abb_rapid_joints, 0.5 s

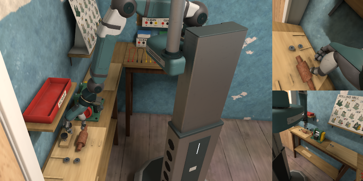R joints -91 71 92 -20 1, 35 581 104, -1 -1 -100, 0 100 -1, 38, tips 15 20 124, 23 73 125, 6 74 125. Torso joints 936. Base. Camera -790 652 890, 74 -33 -58, -39 -92 2
MoveAbsJ [-90.9,71.3,92.4,-20.4,0.8], vmax, fine, tool0;
g_MoveTo 38.2;
Set_thumb [14.8,20.3,124.0];
Set_index [23.4,73.4,124.9];
Set_middle [6.4,73.5,125.4];
Set_torso [935.5];
Set_base [0.0,0.0,0.0];

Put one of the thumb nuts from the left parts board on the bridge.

MoveAbsJ [-97.7,85.1,67.6,-9.8,0.0], vmax, fine, tool0;
g_MoveTo 38.4;
Set_thumb [14.9,20.0,124.1];
Set_index [23.4,73.6,124.9];
Set_middle [6.3,73.4,125.0];
